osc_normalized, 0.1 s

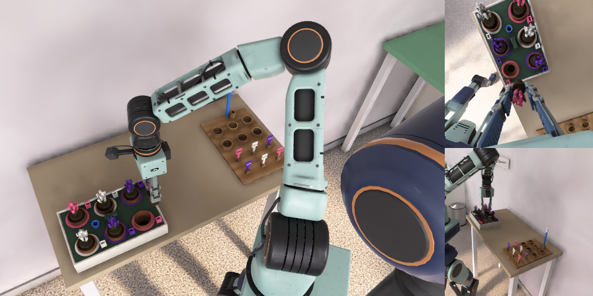R 394 -144 158, 0 0 -100, 65 -76 0, 33. Base. Camera 117 355 1018, 13 -63 -77, -96 -28 7

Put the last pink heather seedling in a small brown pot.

[0.033, 0.068, -0.029, -0.011, 0.006, 0.027, 0.53, 0.000, 0.000, 0.000]
